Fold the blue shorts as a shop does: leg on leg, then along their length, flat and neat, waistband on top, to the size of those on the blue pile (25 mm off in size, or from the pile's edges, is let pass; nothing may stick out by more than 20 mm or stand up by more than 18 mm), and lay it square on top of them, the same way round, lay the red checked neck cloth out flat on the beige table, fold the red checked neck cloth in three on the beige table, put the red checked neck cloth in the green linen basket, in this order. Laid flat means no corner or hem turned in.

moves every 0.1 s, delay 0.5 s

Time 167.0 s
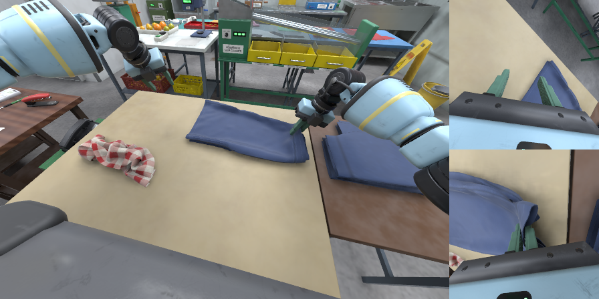C550 R567607353471596506593529478007e595555273 L441574386511587549594475522060e390529297

R496494501
R491485502500500499500
R486478503500500498500
R486478503500500497500
R485479503
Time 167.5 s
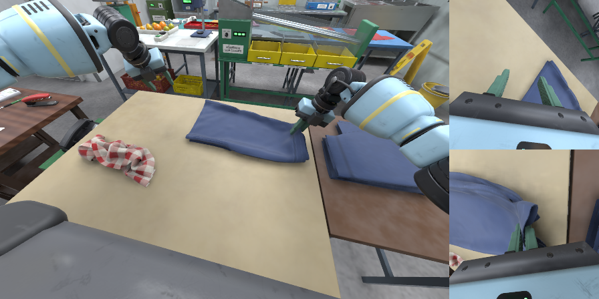C550 R567607353471596506593529478007e595555273 L441574386511587549594475522060e390529297

R486480503499500498500
R485479503499500498500
R484479504499500497500
R484479504500500497500
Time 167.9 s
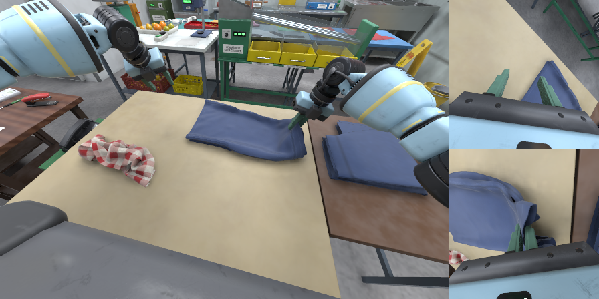C550 R562599354474596506594527478007e592551275 L441574386511587549594475523060e390529297

R484480503500500497500
R485481503499500497500
R483480504499500497500
R482480504499500497500
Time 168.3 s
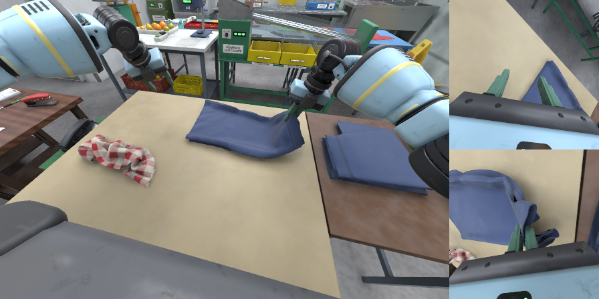C550 R556590356477597505594524478007e585545278 L441574386511587548594475523060e390529297

R483481504500500497500
R483482504500500497500
R483482504499500496500
R488487503
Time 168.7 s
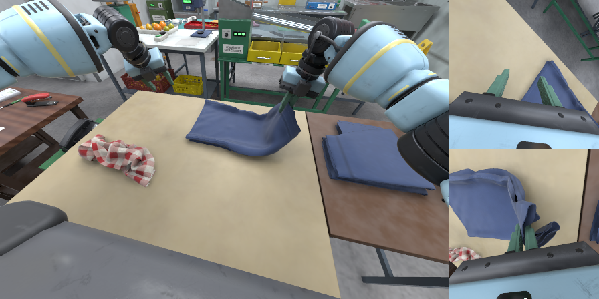C550 R548581357481598504595520477007e576539281 L441574386511587548594475523060e390529297

R494494500
hold
hold
hold
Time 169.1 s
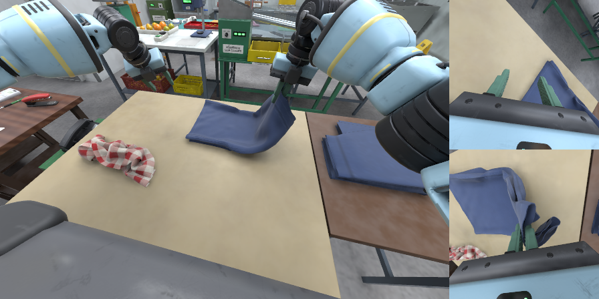C550 R541573359485599503596515477007e561532282 L441574386511587548594475523060e390529297

hold
hold
R500500500
hold
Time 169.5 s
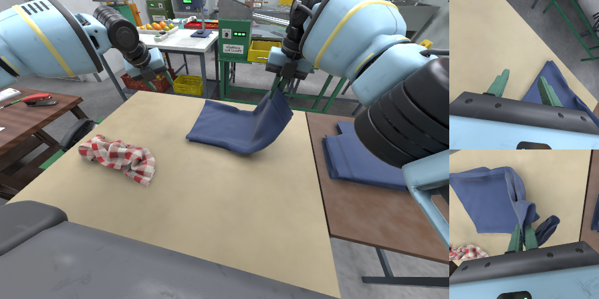C550 R540572359486599503596514477007e556531282 L441574386511587548594475523060e389529297

hold
hold
hold
R499498500500506500500
R499497500500513501500
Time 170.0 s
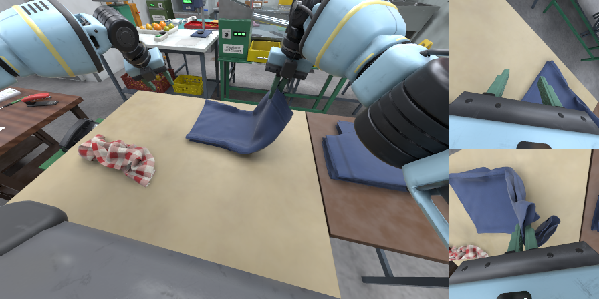C550 R540572359486599503596514477007e556531282 L441574386511587548594475522060e390529297

R499497499500517501500
R500497499500517501500
R499497499500516501500
R499497500500516501500
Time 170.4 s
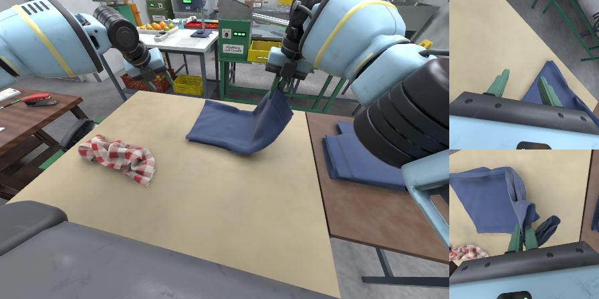C550 R540572359486599504596514474007e557531282 L441574386511587548594475523060e390529297

R499497500500516501500
R499497499500516501500
R500497499500517501500
R500497500499516501500
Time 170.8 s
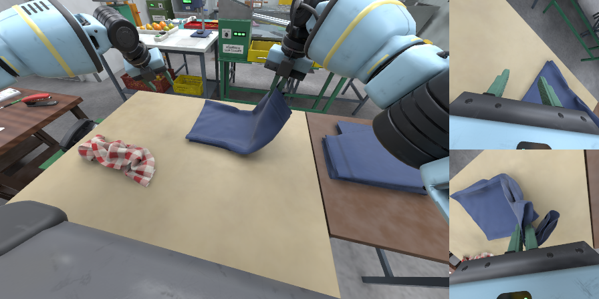C550 R539571359486599507586516452007e565532282 L441574386511587548594475522060e390529297

R499498500500509501500
R499499500500503500500
hold
hold
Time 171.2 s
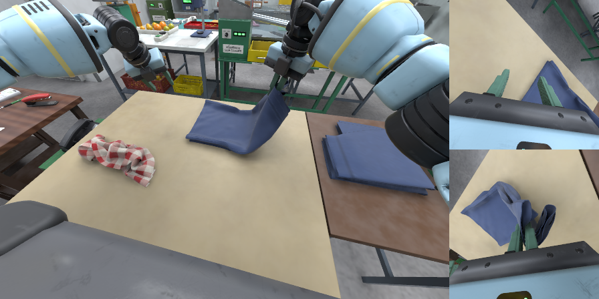C550 R539569359487599511572517432007e569532281 L441574386511587548594475522060e390529297

hold
hold
hold
R501499500
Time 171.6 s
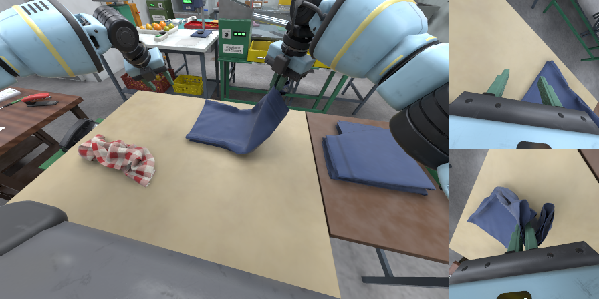C550 R539569359488599512566517427007e569532281 L441574386511587548594475523060e390529297

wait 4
B500504500
B500509500
B500515500
B500520500
B500524500
B500528500
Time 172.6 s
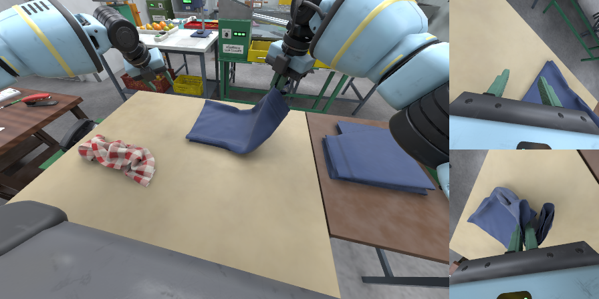C550 R539569359487599512566517427007e568532281 L441573386511587549594475523060e389529297

B500532501
B500534501
B500536500
B500537500
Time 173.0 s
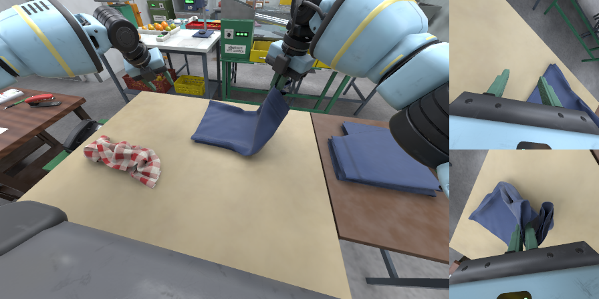C550 R539569359487599512566517427007e569532281 L441574386511587549594475523060e390529297

B500537500
B500536501
B500535501
B500533500
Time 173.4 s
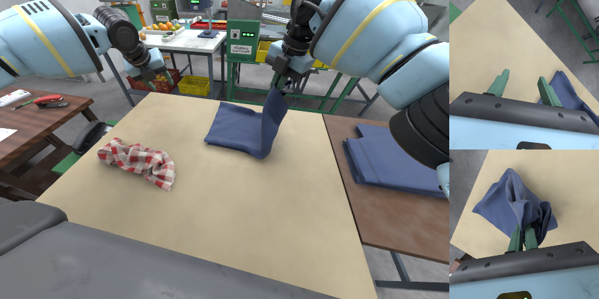C550 R539569359488599512566517427007e569532281 L441574386511587548594475523060e390529297

B500529500
B500526500
B500522500
B500517500
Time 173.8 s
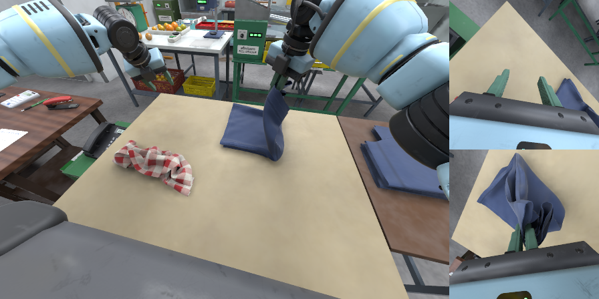C550 R539569359488599512566517427007e569532281 L441574386511587548594475522060e390529297

B500512500
B500506500
hold
hold
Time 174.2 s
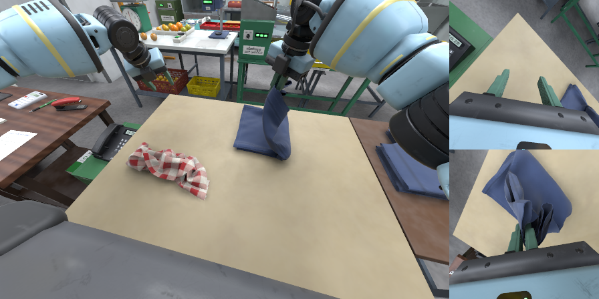C550 R539569359488599512566517427007e569531281 L441574386511587548594475522060e390529297

hold
hold
hold
hold
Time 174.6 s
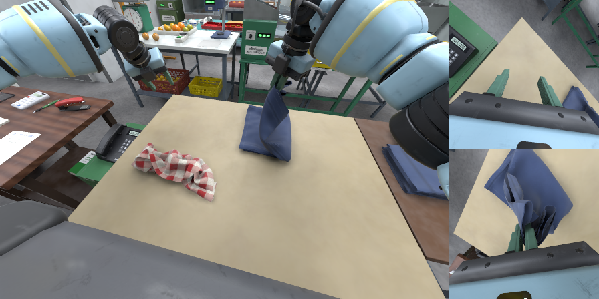C550 R539569359488599512566517427007e569532281 L441574386511587548594475522060e390529297

hold
hold
hold
hold
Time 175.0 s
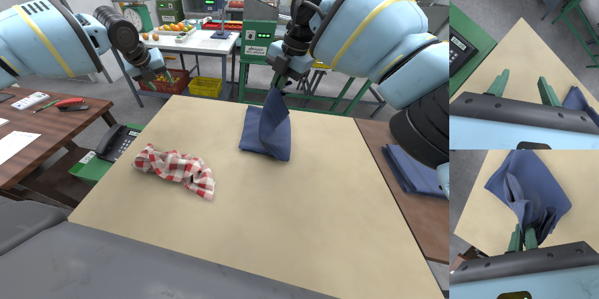C550 R539569359488599512566517427007e569532281 L441574386511587548594475522060e390529297

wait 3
R500500498 B501500500
R499500496 B504500500
R499500494 B507500500
R498500492 B509500500
R498500490 B511500500
R498499487 B513500500
R497499486 B514500500
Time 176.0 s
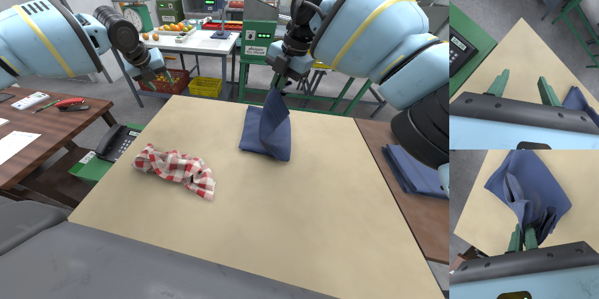C550 R539569358488599512566517427007e571532281 L441573386511587549594475522060e390529297

R497500486 B515500500
R497500485 B515500500
R497500485 B515500500
R497500486 B514500500
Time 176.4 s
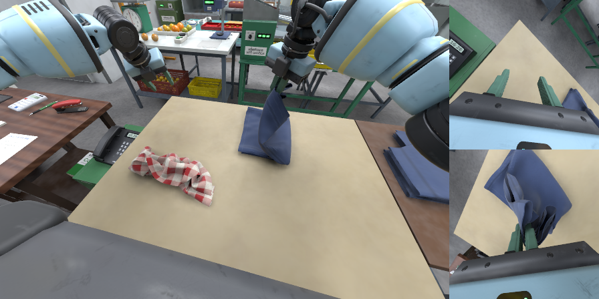C550 R538569354488599512566517427007e577533280 L441573386511587549594475522060e390529297

R498500488 B513500500
R498500489 B512500500
R498499491 B510500500
R498499493 B507500500
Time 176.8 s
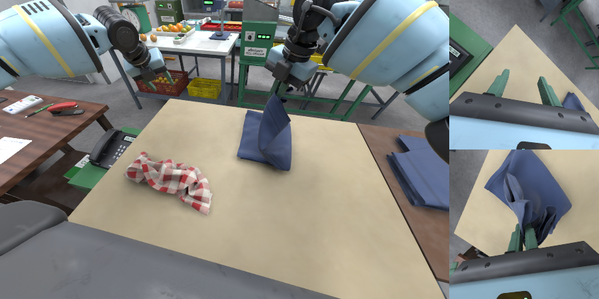C550 R536569348488598512566517427007e583534278 L441574386511587548594475522060e390529297

R499499495 B504500500
R499499497
hold
hold
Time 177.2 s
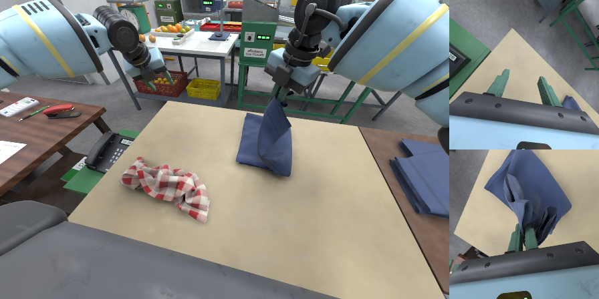C550 R535569343488599512566517427007e586534277 L441574386511587548594475523060e390529297

hold
hold
R492507502500498499500
R485514503500496498500
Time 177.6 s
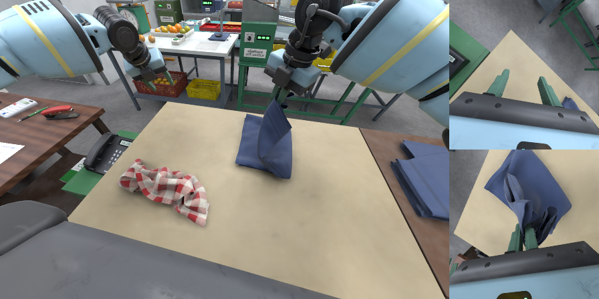C550 R535569342487599512566517427007e587535277 L441574386511587548594475523060e390529297

R482518504500495498500
R482518505501495498500
R483518504501495498500
R484518504500495498500
R485519504500494498500
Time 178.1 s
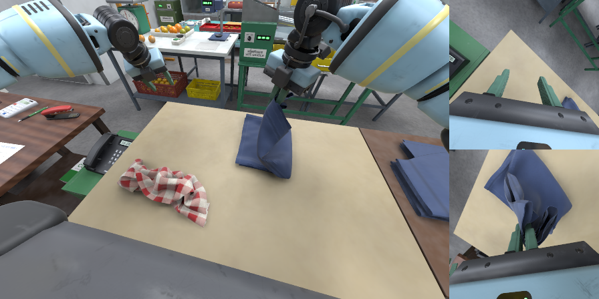C550 R533571343488599511568517428007e584536278 L441574386511587549594475522060e390529297

R485520504501494498500
R485520504501493498500
R486520504500491498500
R487521504500490498500
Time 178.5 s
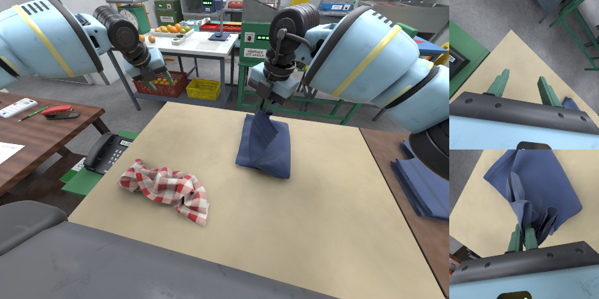C550 R526579344490599511574515434007e578539280 L441574386511587548594475523060e390529297

R488521503500490498500
R487521503500490498500
R488521503500490498500
R488522503500490497500
